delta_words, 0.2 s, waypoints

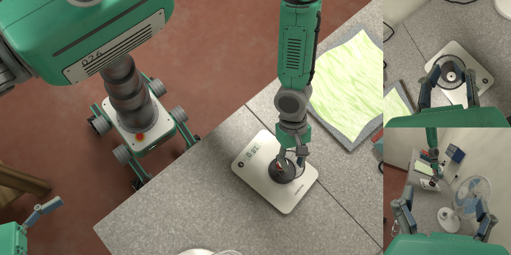R -256 720 15, 96 7 27, 27 -35 -90, 116. L 268 911 188, 17 81 -57, -96 0 -28, 31. Camera 1917, 0 95 30, 100 0 0

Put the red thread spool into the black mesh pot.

R left 1 tipaway 0 L left 1 up 22 away 1 tipaway 0 close 1
